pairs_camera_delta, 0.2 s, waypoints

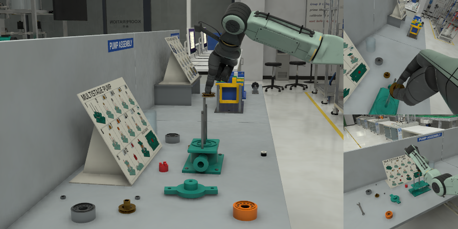R 119 -87 1383, -31 91 27, 25 -20 95, 2, tips 19 41 149, 21 71 150, 8 54 75, -13 51 67. Base. Camera 448, -1 -98 -20

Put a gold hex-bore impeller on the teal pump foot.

position x=-10 y=+2 z=+3 rotation rx=+0.1 ry=-0.1 rz=+0.3 grip=-2 thumb thumb_x=+1 thumb_y=+8 thumb_z=-2 index index_x=+1 index_y=-7 index_z=-2 middle middle_x=+0 middle_y=+0 middle_z=+0 ring ring_x=+0 ring_y=+0 ring_z=+0 | base forward=+0 left=+0 turn_left=+0.0
